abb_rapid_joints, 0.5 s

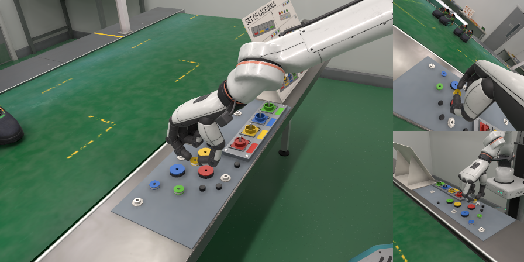R joints -39 18 95 -43 41 40, 620 384 56, 5 2 -100, 98 17 5, 7, tips 25 44 156, 26 83 158, 9 62 98, -14 58 87, -30 57 79. Torso joints 312. Camera 183 839 551, 57 -61 -55, -76 -65 -6
MoveAbsJ [-38.6,17.6,95.5,-42.5,40.6,40.0], vmax, fine, tool0;
g_MoveTo 7.0;
Set_thumb [24.8,44.3,155.6];
Set_index [25.6,83.3,158.0];
Set_middle [8.8,61.9,97.6];
Set_ring [-14.4,58.3,86.9];
Set_little [-30.5,57.0,78.7];
Set_torso [311.9];

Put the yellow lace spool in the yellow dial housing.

MoveAbsJ [-26.8,7.5,108.5,-31.8,32.2,26.5], vmax, fine, tool0;
g_MoveTo 0.0;
Set_thumb [25.2,48.7,154.1];
Set_index [26.2,79.0,156.1];
Set_middle [8.7,61.9,97.5];
Set_ring [-14.7,58.6,86.5];
Set_little [-29.9,56.9,78.7];
